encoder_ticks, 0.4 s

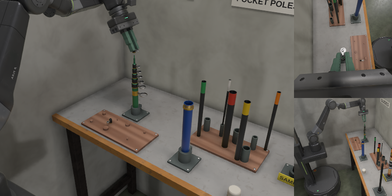R joints -10 50 44 -29 95 -74, 704 -54 298, -6 -50 -86, -99 12 1, 11. Torso joints 423. Camera -179 -658 691, 74 46 -49, 52 -85 0
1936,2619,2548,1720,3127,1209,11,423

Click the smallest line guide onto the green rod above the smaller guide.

1935,2625,2543,1720,3125,1210,0,423
